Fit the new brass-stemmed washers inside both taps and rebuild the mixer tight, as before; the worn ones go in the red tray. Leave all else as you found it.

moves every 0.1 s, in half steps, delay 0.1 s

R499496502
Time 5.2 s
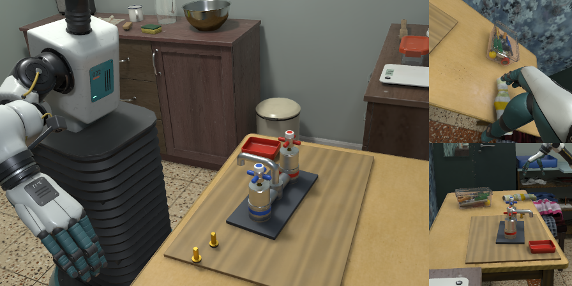C530 R435621379500600500583500444096t515488623i521606624m504606625r487607622l472604602e364624427

B501503504
B504509516
B508518532
B512528546
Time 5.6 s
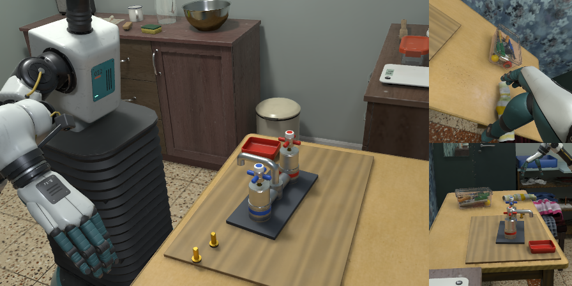C530 R442621381500600500584500446096t515488623i521606624m504606625r487607622l472604602e368624427

B515535558
B517539566
B517542570
R494496500 B517542570
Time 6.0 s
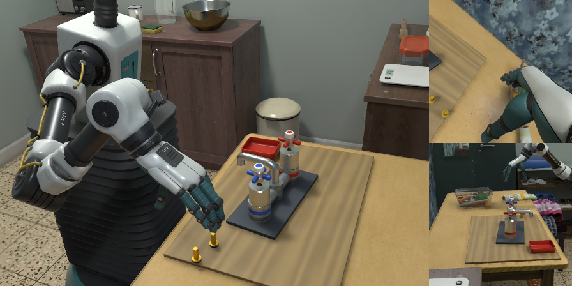C530 R486621403500600500593500462096t515488623i521606624m504606625r487607622l472604602e402624434

B516539566
B514534558
B511528547
B508519533
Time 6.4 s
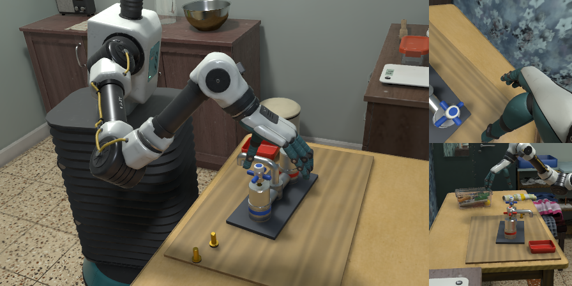C530 R527621435500600500598500480096t515488623i521606624m504606625r487607622l472604602e438623449

B505510517
hold
hold
hold
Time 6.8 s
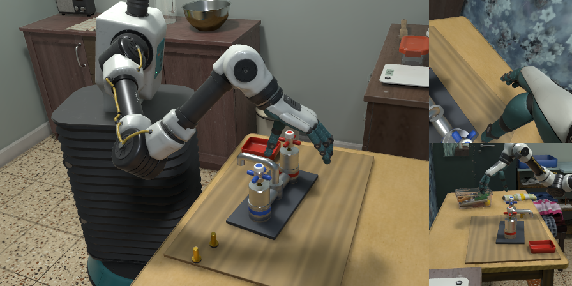C530 R535621442500600500599500485096t515488623i521606624m504606625r487607622l472604602e449623455

hold
hold
hold
hold
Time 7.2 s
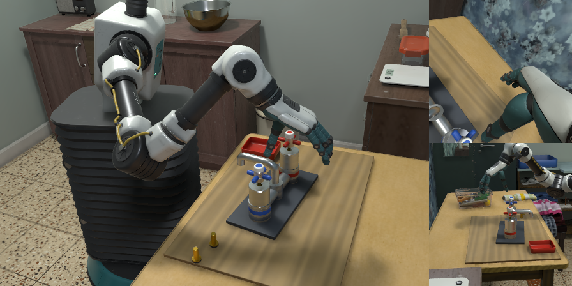C530 R535621443500600500599500485096t515488623i521606624m504606625r487607622l472604602e450624455

hold
hold
R497488503
R497476503e503486505
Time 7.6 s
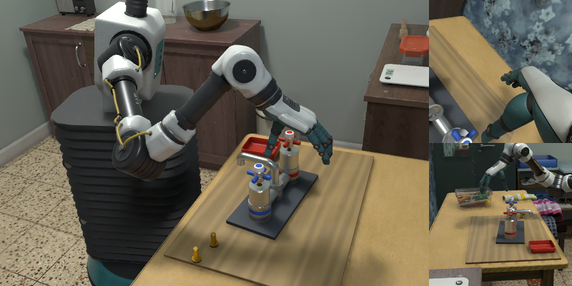C530 R535621442500600500599500485096t515488623i521606624m504606625r487607622l472604602e450624455

R497466503e504476509
R497454503499500498500e507468512
R497454503e513470514
R499444502e520464516
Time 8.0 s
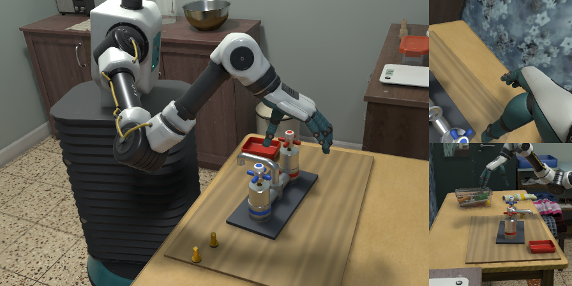C530 R534614443501600500599499485096t515488623i521606624m504606625r487607622l472604602e451619457

R499446502e518460518
R499450504e512460516
R497456503e506460514
R498454501e507460512
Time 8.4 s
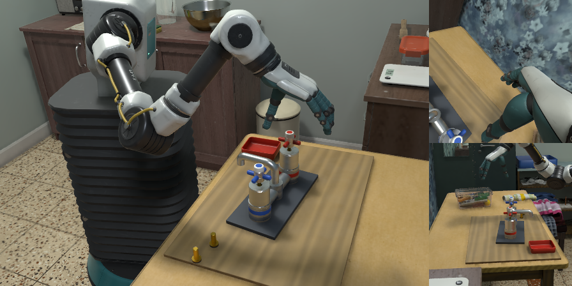C530 R534603443501600500599499485096t515488623i521606624m504606625r487607622l472604602e455611460

R499458502e505462512
R499456502e505460512
R499458504e503460511
R499454504e505458510
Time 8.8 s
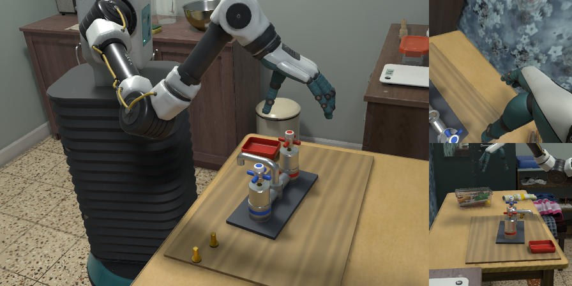C530 R534594442501600500599499485096t515488623i521606624m504606625r487607622l472604602e456603463

R499456504e504458509
R499454502e504456509
R499456502e502456509
R499456502e502456509
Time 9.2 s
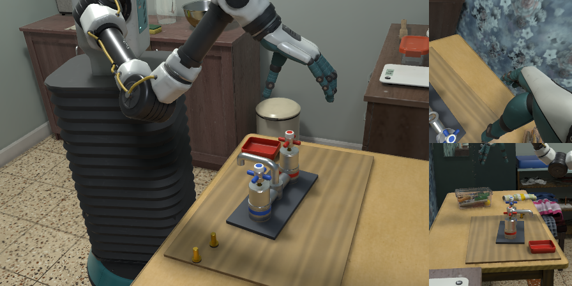C530 R535585443501600500599499485096t515488623i521606624m504606625r487607622l472604602e457594466

R499456504e502456507
R497456503e502456507
R498458501e500458506
R499458502500500500500e501458504
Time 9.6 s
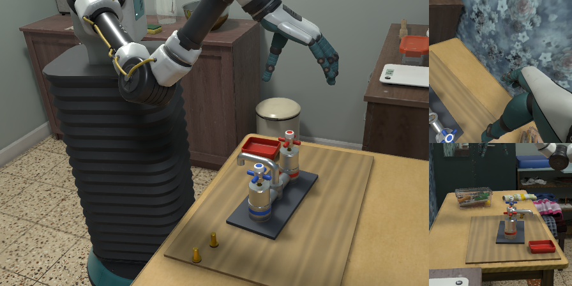C530 R534577443501600500599499485096t515488623i521606624m504606625r487607622l472604602e458585467

R499460504e500458506
R499458504e499458504
R499458504e499458504
R499458502e499456504
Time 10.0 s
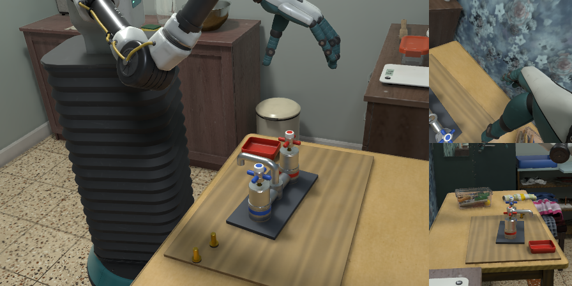C530 R535569443500600500599500485096t515488623i521606624m504606625r487607622l472604602e459577469

R499460502e497458503
R499466504e495460503
R497474503499500502500e492468500
R498484501e494480500
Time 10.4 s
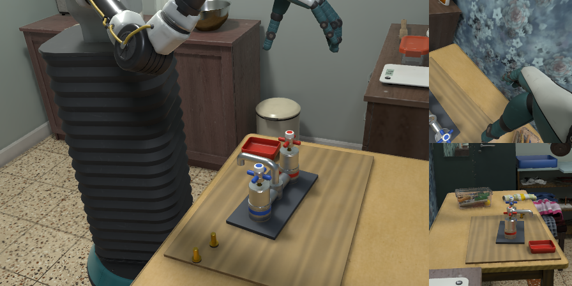C530 R535562443500600500599500485096t515488623i521606624m504606625r487607622l472604602e459568470

hold
hold
hold
hold
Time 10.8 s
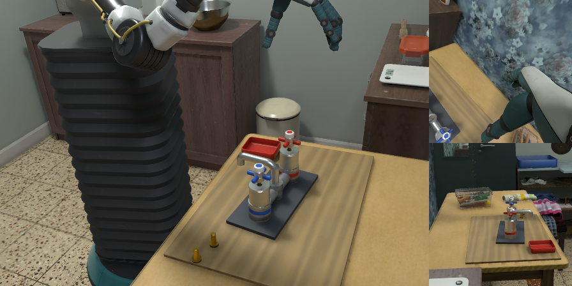C530 R535562442499600500599501485096t515488623i521606624m504606625r487607622l472604602e458566470

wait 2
Rr500499500
Ri501500500m501500500r500482501l500495503
Ri502500500r501452490l503467506
Ri502500500m502500500r502438461l507440489
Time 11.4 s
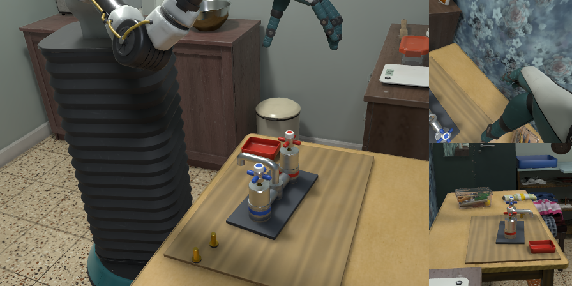C530 R535561442500600500599500485096t515488623i521606624m504606625r487601622l472603603e458566470

Rr502458450l507444460
Rr501484463l502472455
Rr501498481
Rl501500492
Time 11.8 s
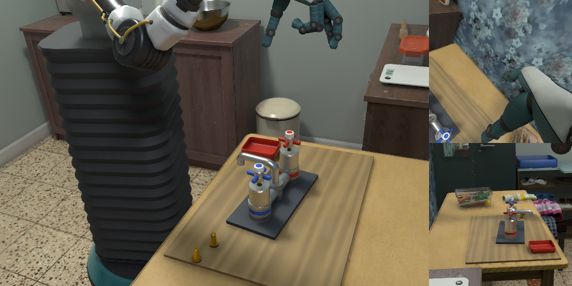C530 R535561442500600500599500485096t515488623i523606624m506606625r490541575l479538571e458566470

R499496504t500504501i500494501m500495500r500500495l501500496
R496504505501506498500t500512501i500485501m500488500
R492512506501512498500t500512501i501486501m500488500
R488522505500522500500t500513500i501489500m500488500
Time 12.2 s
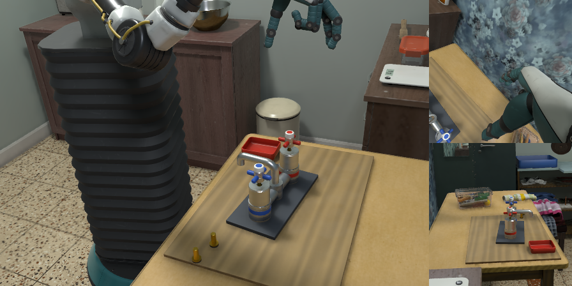C530 R535562443500600500599500483091t515493624i523598626m506601625r490540566l479539561e458567470

R486532506500532500500t500512500i500489500m500488500
R483546508500538500500t500513500i500489500m500488500
R481556509500538500500t500513500i500489500m500488500
R477562508500536500500t500510500i500495500m500489500
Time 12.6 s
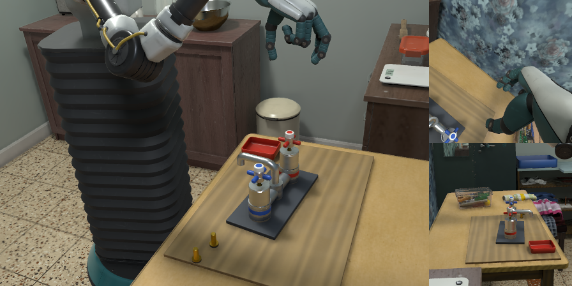C530 R532569443500600500593500463059t515509624i524582626m506585625r490540566l479539560e452573471

R475568507500538500500t500503500i500495500m500495500
R474570509499538502500t500502500m500497500
R476572510499538502500m500498500l500500499
R476570510498538499500t500511499i499494499m500494499r500501498l500500498
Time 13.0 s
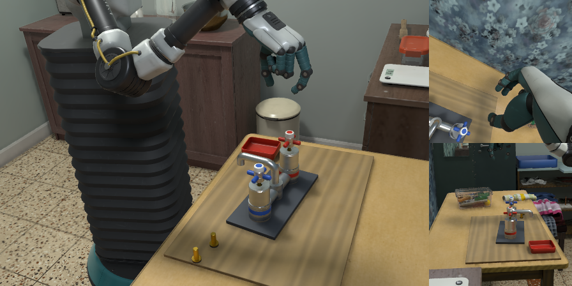C530 R527584444500600500579500439042t515518624i524574626m506575625r490540566l479539560e445583475

R476568510498538499500t500503500i500498500m500498500r501500500l500500499
R476570510500538500500t500499500i500501500m500501500r500500501
R477570508499536502500l500500501
R477568508499536502500
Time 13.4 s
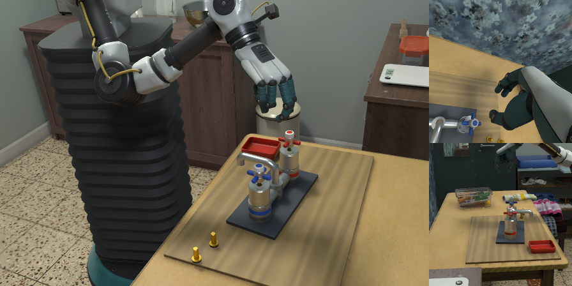C530 R523599446501600500559499420035t515522624i524572625m506572625r490540566l478539559e440592483

R477566508500538500500
R479558508500538500500l501500500
R483550508499536502500
R488536507500528500500
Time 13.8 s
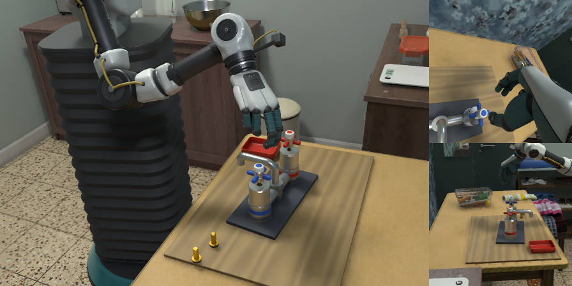C530 R518614447500600500536500407039t515520624i524573625m506574625r490540566l478539560e439599492

R490526505500518500500
R493512502
R498502501500504500500
hold
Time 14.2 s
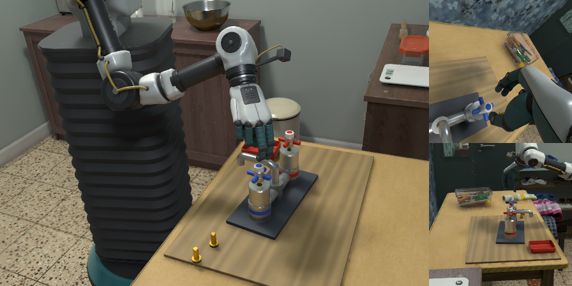C530 R516620448500600500521500402039t515520624i524573625m506574625r490540566l479539560e439601496

hold
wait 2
R499494504
hold
R499494504
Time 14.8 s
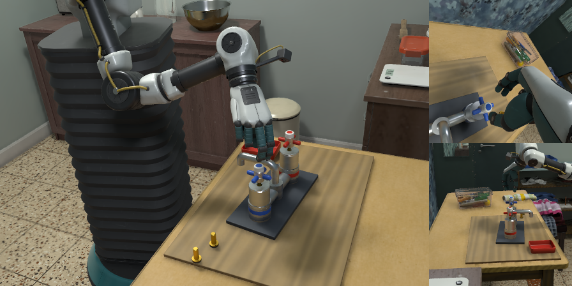C530 R516620448500600500521500402039t515520624i524573625m506574625r490540566l479539560e439601496

hold
hold
R499508502500498500500
R499524502
R499544502500498500500
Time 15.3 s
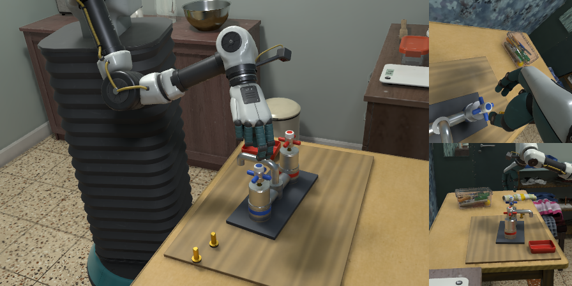C530 R516621448500600500521500402039t515520624i524573625m506574625r490540566l479539560e439601496

R499552502500498500500
R499552502
R498544501498498499500
R499532502
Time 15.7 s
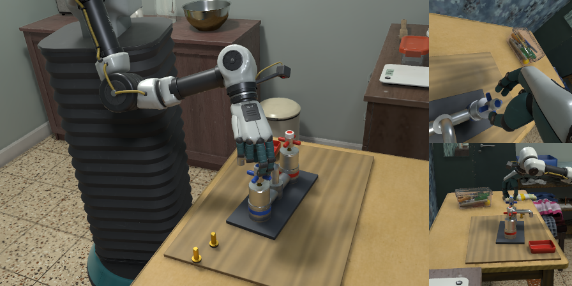C530 R516631448500600501522501403039t515520624i524573625m506574625r490540566l479539560e437603498

R499522502
hold
hold
R499496502
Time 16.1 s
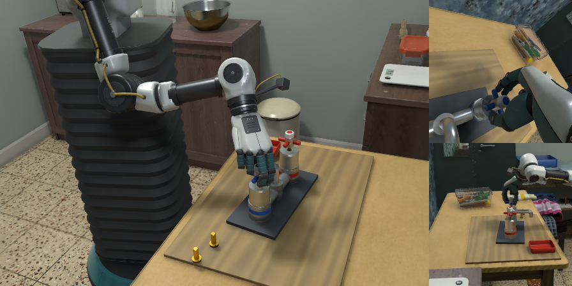C530 R516637448500600500523500403039t515520624i524573625m506574625r490540566l479539560e436604500

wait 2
Rt500505500i500495500m500495500
hold
Rt500505500i500495500m500495500
Rt500504500i500494500m500495500
Rt500504500i500497500m500495500
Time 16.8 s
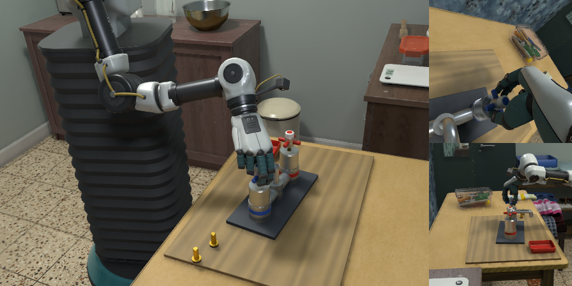C530 R516637448500600500523500403030t515524624i524569626m506569625r490540566l479539560e436604500

Rt500501500m500499500
Rt501515496i499492498m500494497r500500498l500500499
Rt503529490i498485495m500487494r500500497l500500497
Rt504538484i497480493m499483492l501500497
Rt503529489i498485495m499487494r500500497
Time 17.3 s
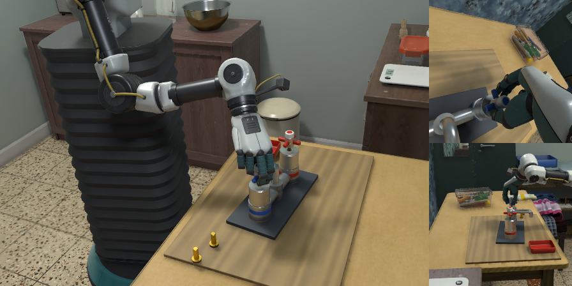C530 R516637448500600500523500403023t515528624i523565625m507566625r490540564l479539558e436604500

R499492502t502524492i499488496m499489496r500500497l501501497
R499488502t502523492
R499484502r500500497l500500498
R499482502t502525491i499486496m499487495r500501497l500500498
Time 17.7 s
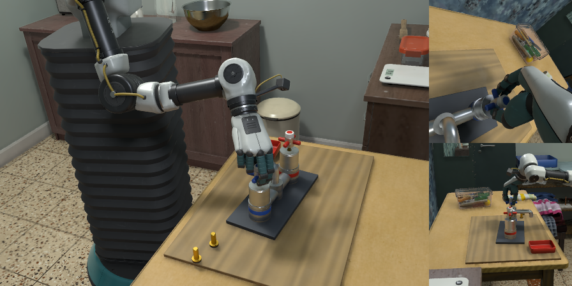C530 R516637448500600500523500403022t515528624i523566625m507566625r490540561l479540554e436604500

R499478502t503529488i499484494m499485493l500500498
R497482503t503528489i499486495m499487494r500501497l500501498
R498490501t503523492i499489497m499490496
Rt503522492i499488497m499489496r500501498l500501499
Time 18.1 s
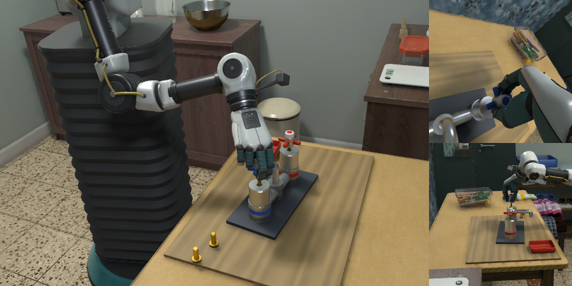C530 R516634448500600500523500403016t515532623i523563624m507563623r490541557l479540552e436604499

Rl500501499
hold
Rt502523491m499489496r499502499
R499494504t502521493i499490497m499491497
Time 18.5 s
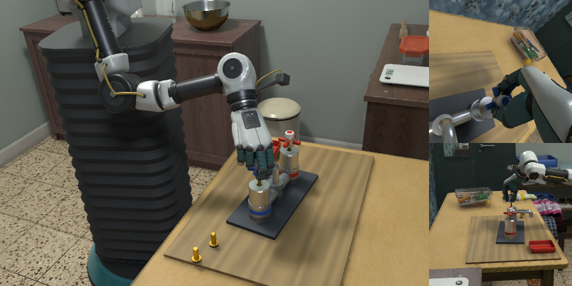C530 R516634447500600500523500403016t515531623i523562625m506562624r490542556l478541551e436604499

R499482504t502516495i499492498m499493498
R494470505t502513496i499494498m500495498
R474472511500504500500t501511497i500495499m500496499
R447482518500510500500t501510498i500496499
